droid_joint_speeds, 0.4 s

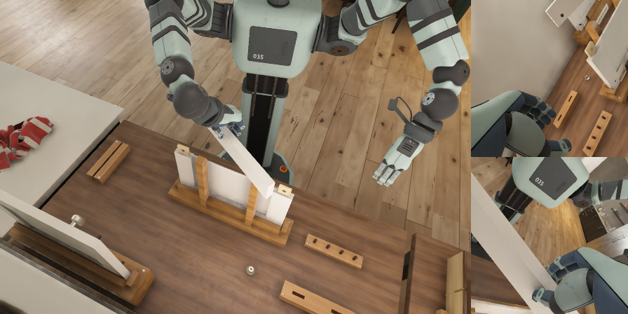R joints 132 13 33 71 -11 -89 -106, 487 -83 411, 0 0 -100, -74 67 0, 13, tips 12 25 104, 18 51 106, 4 51 105, -11 50 102. L joints 153 11 -35 103 -44 -22 -38, 503 330 368, -1 -1 -100, -87 50 0, 35, tips 13 -16 104, 17 -63 105, 3 -63 106, -10 -63 102. Torso joints 815. Base. Camera 982 3 1007, -58 -6 -81, -16 99 4

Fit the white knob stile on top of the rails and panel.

[-0.34, -0.44, -0.11, -0.51, -0.44, -0.52, -0.52, 1.00, 0.000, 0.000, 0.000, 0.000, 0.000, 0.000, 0.000, 0.000, 0.000, 0.000, 0.000, 0.000, 0.01, -0.01, 0.00, 0.01, 0.00, 0.00, 0.00, 0.57, 0.000, 0.000, 0.000, 0.000, 0.000, 0.000, 0.000, 0.000, 0.000, 0.000, 0.000, 0.000, 0.000, 0.000, 0.000, 0.000]
